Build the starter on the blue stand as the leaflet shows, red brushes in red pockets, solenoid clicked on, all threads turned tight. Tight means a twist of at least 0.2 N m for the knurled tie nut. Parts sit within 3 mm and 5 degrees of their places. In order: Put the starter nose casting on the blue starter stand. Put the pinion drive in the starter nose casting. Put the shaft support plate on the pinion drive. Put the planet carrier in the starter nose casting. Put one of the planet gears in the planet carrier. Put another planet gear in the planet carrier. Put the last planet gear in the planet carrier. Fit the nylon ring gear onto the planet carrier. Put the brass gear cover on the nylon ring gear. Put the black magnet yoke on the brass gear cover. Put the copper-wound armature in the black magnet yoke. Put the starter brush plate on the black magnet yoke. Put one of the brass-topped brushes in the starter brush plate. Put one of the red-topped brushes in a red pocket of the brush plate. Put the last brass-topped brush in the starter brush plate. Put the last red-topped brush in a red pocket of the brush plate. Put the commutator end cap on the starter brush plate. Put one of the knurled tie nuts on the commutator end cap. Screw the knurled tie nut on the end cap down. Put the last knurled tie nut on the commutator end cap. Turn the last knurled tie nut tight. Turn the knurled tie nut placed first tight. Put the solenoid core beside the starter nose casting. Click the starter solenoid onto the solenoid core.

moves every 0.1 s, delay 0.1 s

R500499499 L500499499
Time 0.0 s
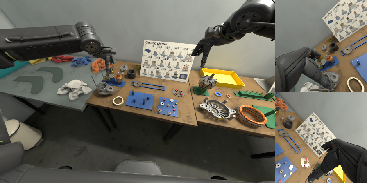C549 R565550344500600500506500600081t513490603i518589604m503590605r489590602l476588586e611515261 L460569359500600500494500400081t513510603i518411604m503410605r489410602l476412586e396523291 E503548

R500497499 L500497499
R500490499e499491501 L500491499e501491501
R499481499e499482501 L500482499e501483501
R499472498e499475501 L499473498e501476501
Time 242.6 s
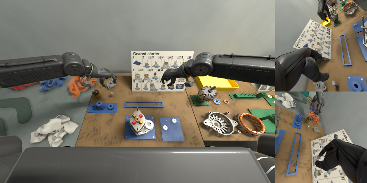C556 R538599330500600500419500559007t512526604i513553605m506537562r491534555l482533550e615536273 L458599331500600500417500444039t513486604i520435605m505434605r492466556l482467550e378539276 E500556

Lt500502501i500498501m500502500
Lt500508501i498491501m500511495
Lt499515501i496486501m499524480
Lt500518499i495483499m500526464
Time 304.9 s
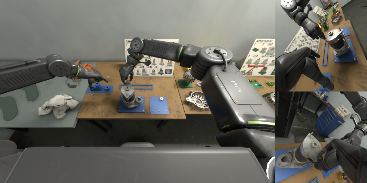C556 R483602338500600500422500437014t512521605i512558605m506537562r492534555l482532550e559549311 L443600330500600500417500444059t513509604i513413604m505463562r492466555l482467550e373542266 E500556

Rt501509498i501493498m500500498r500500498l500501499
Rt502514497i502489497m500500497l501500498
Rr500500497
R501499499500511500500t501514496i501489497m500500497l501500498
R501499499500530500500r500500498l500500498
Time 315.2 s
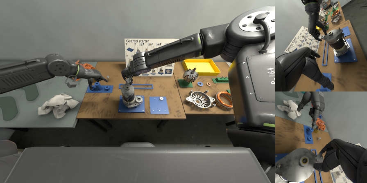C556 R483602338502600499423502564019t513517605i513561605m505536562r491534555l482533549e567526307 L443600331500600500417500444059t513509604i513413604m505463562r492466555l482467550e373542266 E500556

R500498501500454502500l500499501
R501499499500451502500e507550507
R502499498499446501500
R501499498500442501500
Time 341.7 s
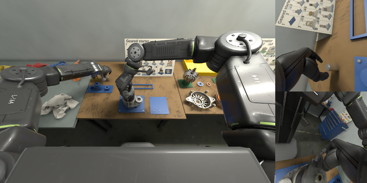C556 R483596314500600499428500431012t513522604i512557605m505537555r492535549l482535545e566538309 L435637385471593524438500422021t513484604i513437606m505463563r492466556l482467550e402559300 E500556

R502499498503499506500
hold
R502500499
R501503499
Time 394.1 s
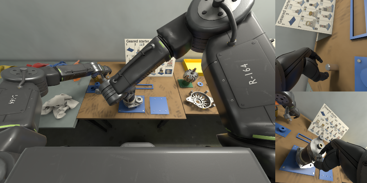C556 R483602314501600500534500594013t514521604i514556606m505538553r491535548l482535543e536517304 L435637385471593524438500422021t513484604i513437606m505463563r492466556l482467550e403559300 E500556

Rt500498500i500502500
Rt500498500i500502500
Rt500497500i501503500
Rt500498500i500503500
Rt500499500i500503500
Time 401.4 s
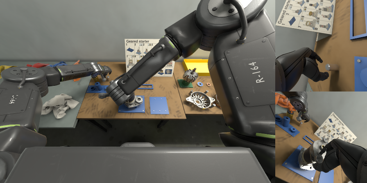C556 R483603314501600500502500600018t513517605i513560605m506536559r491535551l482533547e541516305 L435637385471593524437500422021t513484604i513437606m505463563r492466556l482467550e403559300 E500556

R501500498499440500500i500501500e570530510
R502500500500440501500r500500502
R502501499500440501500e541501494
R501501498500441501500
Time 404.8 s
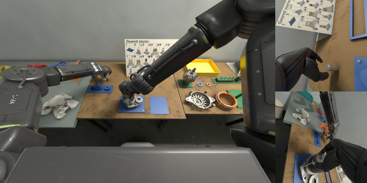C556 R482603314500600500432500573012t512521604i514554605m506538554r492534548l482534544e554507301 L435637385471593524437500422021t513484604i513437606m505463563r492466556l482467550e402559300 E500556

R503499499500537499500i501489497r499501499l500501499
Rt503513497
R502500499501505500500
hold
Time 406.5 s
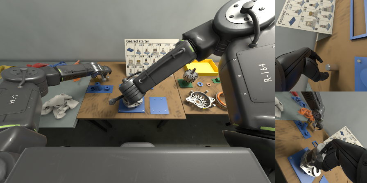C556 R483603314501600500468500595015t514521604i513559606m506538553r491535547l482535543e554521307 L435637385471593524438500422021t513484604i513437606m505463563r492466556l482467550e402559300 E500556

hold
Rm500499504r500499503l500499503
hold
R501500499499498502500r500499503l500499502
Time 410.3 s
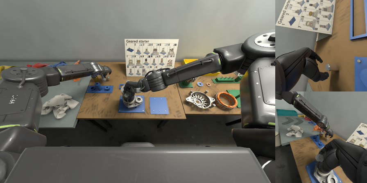C556 R483603314458587474449501586009t509524603i514555605m505537556r492533551l482533546e583535303 L435637385471593524437500422021t513484604i513437606m505463563r492466556l482467550e402559300 E500556

R502500498501521501500m500500498r500501498
R502500498500521501500e494515504
R501500498500521500500
R501499498500521500500i505471486m500501499r500501499l500501499
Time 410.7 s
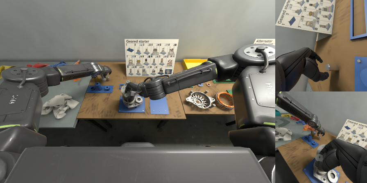C556 R483603314452587486472500596010t511524604i514555605m505537554r492534549l482534544e584544304 L435638385471593524437500422021t513484604i513437606m505463563r492466556l482467550e403559300 E500556

R501499497500521500500e484510508
R501499497500521500500e480505508
R501499497501518500500
R501499498501511500500
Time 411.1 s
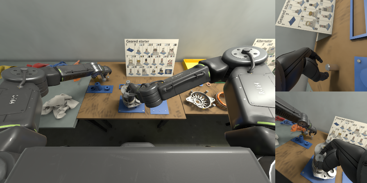C556 R483603314450587498497500600010t511524604i513555605m505538553r492535548l482534543e578547306 L435638385471593524438500422021t513484604i513437606m505463563r492466556l482467550e403559300 E500556

Rt509530487r500501499l500501500
hold
hold
hold
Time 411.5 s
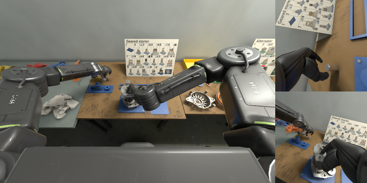C556 R483603314450587502503499600010t512524604i512555605m505538553r492536547l482535543e575547307 L435637385471593524438500422021t513484604i513437606m505463563r492466556l482467550e402559300 E500556

Rt505517494i503483494
Rt500502500i500498500
Rt500499500i500501500
Rt500499500i500501500
Rt501499500i500502500
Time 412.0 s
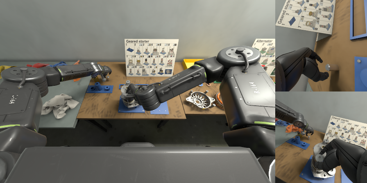C556 R483603314450587502503499600013t511522604i513557606m505538553r492536547l482535543e575547307 L435637385471593524438500422021t513484604i513437606m505463563r492466556l482467550e402559300 E500556

R501500499t501498500i500502500
Rt501494500i500505500m500499503r500500501l500500501
Rt501495500m500500505r500498505l501497503
Rt501497500m500500505r500499504l500499503
Rm500500505l500498504
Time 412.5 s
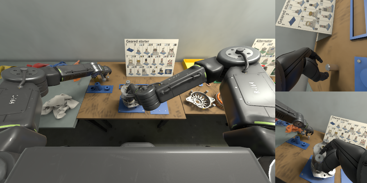C556 R483603314450587502503499600019t512517604i513561606m505537555r492535548l482535544e575547307 L435637385471593524438500422021t513484604i513437606m505463563r492466556l482467550e402559300 E500556

Rm500500504r500500502l500499503
Ri500501499m500500504l501499503
Rm500500502
Ri500500499r500500502
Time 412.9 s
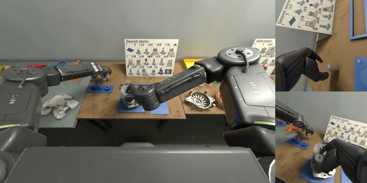C556 R483603314450587502503499600021t513516604i513563605m505537561r492534552l482533548e575547307 L435638385471593524438500422021t513484604i513437606m505463563r492466556l482467550e402559300 E500556

R501499499500493500500i500499500l500500501
R501500500499479500500e520488492
R501500502499465500500i500499501r500500502
R500500502500457500500e524472488
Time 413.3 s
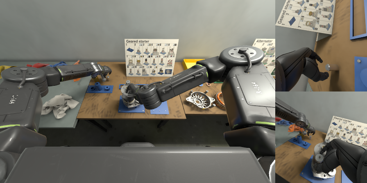C556 R483603314450587497494500600021t513516604i513562605m505537562r492534554l482533550e577546307 L435638385471593524438500422021t513484604i513437606m505463563r492466556l482467550e403559300 E500556

R500499502500462501500
R500499501500476501500
Ri499501500
hold
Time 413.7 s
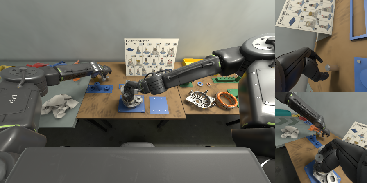C556 R483602315456587476452500588020t513516604i513561605m505537562r492534556l482533550e583536303 L435637385471593524437500422021t513484604i513437606m505463563r492466556l482467550e402559300 E500556

hold
hold
Rt500504500i500495500
R500500500
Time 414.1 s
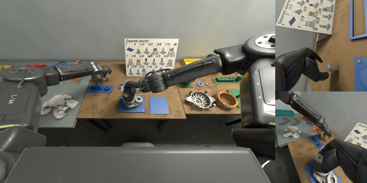C556 R483602314457587475450500587020t513516604i512562605m505537562r492534556l482533550e583536303 L435637385471593524438500422021t513484604i513437606m505463563r492466556l482467550e402559300 E500556

Rt500504500i500495500
Rt500503500i500495500
Rt500503500i500495500
R500500498499501500500t500498500i500494500
R501500498499507500500t500506499i501492498
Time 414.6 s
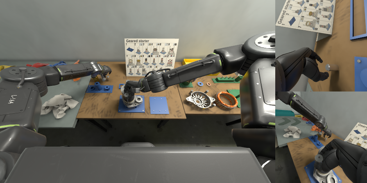C556 R483602315457587475450500587014t513520604i513557606m505537562r492534556l482533550e583536303 L435637385471593524438500422021t513484604i513437606m505463563r492466556l482467550e402558300 E500556

R501501497500515500500t502522493i504478491m500500498r500500498l500501498
R501501497500520500500t504534485i507467482m500500497l501500498
R501500496500522501500t505536483i507465480r500500497e494517505
R501499496500523501500t505536483i506465479m500500497l501500498
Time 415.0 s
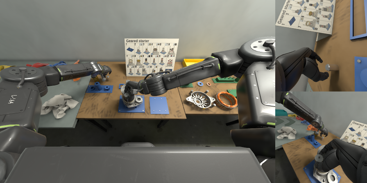C556 R483602314454587481463500593011t512522604i514554605m505537560r492534554l482533548e583540303 L435637385471593524437500422021t513484604i513437606m505463563r492466556l482467550e402558299 E500556

R501500497501523500500t506532486i506467482r500500498
R502500497501523500500t509535483i507465480m500500497r499500498l500500498
R502499497501522500500r499500498l500500498
R502500498500516500500m500500498r500500498
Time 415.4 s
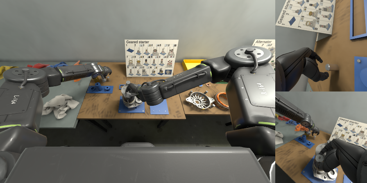C556 R483604314450586494489500599009t507524603i514554605m505537557r492534552l483533546e579547306 L435639385471593524438500422021t513484604i513437606m505463563r492466556l482467550e403560300 E500556

Rt512534483m500500498r500500498l500500498
R502500499
Rt514534483m500500498r500501498l500501499e498497501
R502500499501501500500
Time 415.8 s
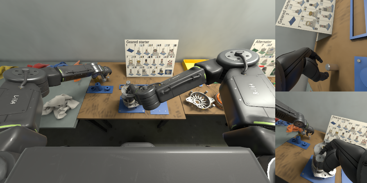C556 R483604314450586501502501600009t506525603i514555606m505537555r492534549l482533544e576549307 L435639385471593524438500422021t513484604i513437606m505463563r492466556l482467550e403560300 E500556

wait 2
Rt511526489i504471486m500501499r500501499l500501499
Rt504509498i501489497m500501500r500500499l500500499
Rt500499500i500501500m500500501r500499500l500499500
Rt500499500i500501500m500499501r500499501l500499501
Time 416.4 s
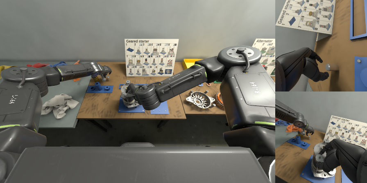C556 R483603314450587501503500600010t507524603i514555606m505538553r492535548l482535543e575547307 L435637385471593524438500422021t513484604i513437606m505463563r492466556l482467550e402559300 E500556

Rt500498500i499502500
Ri500502500
Rt501494500i500505499m500500501r500500501l500500501
Rt503494501i499505499m500500504r500499502l501500503
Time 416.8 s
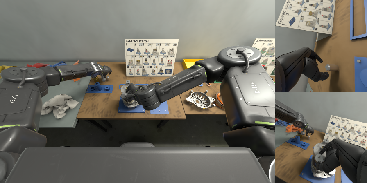C556 R483603314450587502503500600014t507521603i514559606m505537554r492534549l482534544e575547307 L435637385471593524438500422021t513484604i513437606m505463563r492466556l482467550e402559300 E500556

Rt505495501i499503499m500500505r500500505
Rt504499501m500500505r500500504l500500502
Ri499499500m500500505r500500503l500500501
Rr500500502l500500501
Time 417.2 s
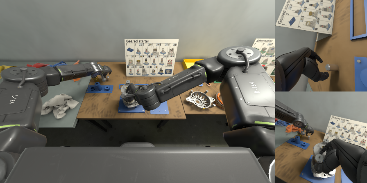C556 R483603314450586502503500600021t512516604i513562605m505537559r492534553l482533547e575547307 L435637385471593524438500422021t513484604i513437606m505463563r492466556l482467550e402559300 E500556

Rl500500501
Rt501500500r500500502l500500501
R501499499500498500500l500500501
R501500500500487500500l500499502
R500500502500474500500
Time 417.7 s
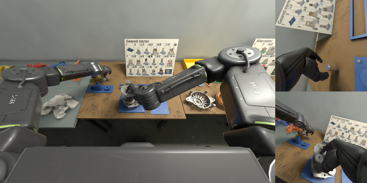C556 R483603314450587501501500600020t513517604i512562605m505537562r492534555l482533548e575547307 L435637385471593524438500422021t513484604i513437606m505463563r492466556l482467550e402559300 E500556

R500500502500464500500e526479489
R501500502500463501500
R501499501500473501500
hold
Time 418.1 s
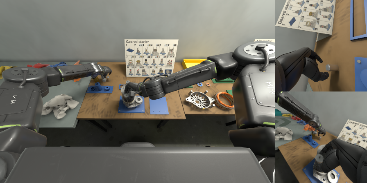C556 R482604315454587481462500593019t513517604i513561605m505537562r492534556l482532550e582542304 L435638385471593524437500422021t513484604i513437606m505463563r492466556l482467550e402559300 E500556

Ri500501501
hold
hold
hold
Ri500500499
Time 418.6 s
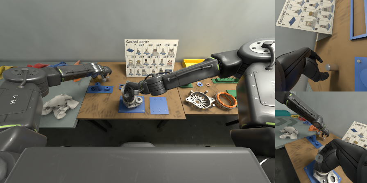C556 R483604314455586478456500590020t513517604i513562606m505537562r492534556l482532550e584540303 L435638385471593524438500422021t513484604i513437606m505463563r492466556l482467550e402559300 E500556

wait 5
R500499499
hold
hold
Rt500504500i500496500
hold
Rt500504500
Rt500504500i500497500
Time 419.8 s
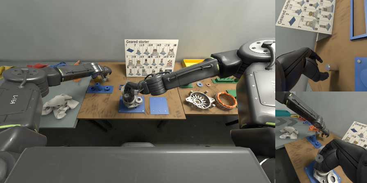C556 R483603315455586478456500590016t513519604i513560605m505537562r492534556l482532550e584540303 L435638385471593524438500422021t513484604i513437606m505463563r492466556l482467550e403559300 E500556

Rt500504500i500497500
R500500499500501500500t500499500i500496500
R501500499500507499500i500499500
R501500498500513499500t501517495i502485496m500500499r500500499l501501499
R501500497500518500500t504534486i505471486m500500497r500500497l501501498
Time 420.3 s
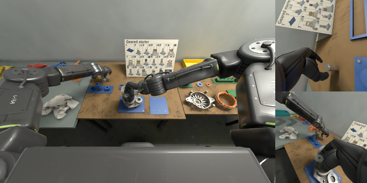C556 R483604315455587479458500591014t513520605i513557605m505537562r492534556l482532550e583540303 L435638385471593524438500422021t513484604i513437606m505463563r492466556l482467550e403559300 E500556

R501499497500519500500t506543476i508461476e491514504
R501499497500520501500t505536483i506467482m500500497l500500498
R501499498500520500500t505529488i505473487m500500497r500500498l500500498
R501499498500520500500t505520493i503480492r500500498e484508508
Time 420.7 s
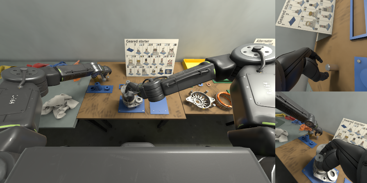C556 R483602314451587489479500598009t511524604i513555605m505537559r492534553l482533548e581544305 L435637385471593524438500422021t513484604i513437606m505463563r492466556l482467550e402559300 E500556

R501499498501519500500t507519494i503482493m500500497r500500498l500500498
R501500498501513500500t508523491i503477490r500500498
Rt510528488i503473487m500500498r500500498l500501498
Rt510531486i500469484m500500498r499500498
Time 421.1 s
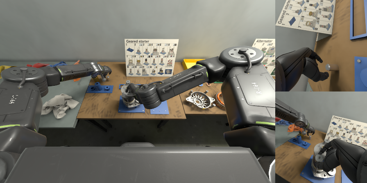C556 R483603314450587500501501600009t509524603i519555605m505537556r492534551l482533545e576548307 L435637385471593524438500422021t513484604i513437606m505463563r492466556l482467550e402559300 E500556

Rt511534483i497467480r499500498l500501498
Rt513537479i504463476m500501498r500501498
R501500499t515539477i506462475l500501499
Rr500501499
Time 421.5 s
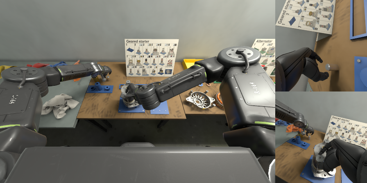C556 R483602314450587501502500600009t507525603i515555605m506537554r492534548l482534543e575548308 L435638385471593524438500422021t513484604i513437606m505463563r492466556l482467550e403559300 E500556

Rt516539477r500501499
hold
Rt514534482i505465480
Rt507516495i501484494
Rt500499500i500501500
Rt500499500
Rt501499500i500502500
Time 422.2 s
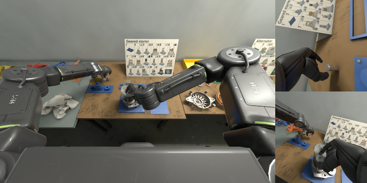C556 R482602314450587501502500600010t506524603i515556605m505538553r492535547l482535543e575548308 L435637385471593524437500422021t513484604i513437606m505463563r492466556l482467550e403559300 E500556

Rt501499500i500502500
Rt501496500i500504500r500499501
Rt504492501i499506500m500499504r500500503l500500502
Rt505493501i498504500m500498506r500499503l500498504
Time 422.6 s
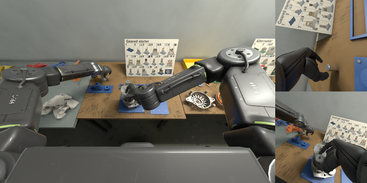C556 R482603314450587501503500600016t507521603i515560605m505538553r492535548l482535543e575548307 L435637385471593524438500422021t513484604i513437606m505463563r492466556l482467550e402559300 E500556

Rt504497501i498501500m500499506r500499506l501497504
R501499499t503500500m500500505l500498504
Rm500501504l500500502
Rt501501500r500500502l500500502
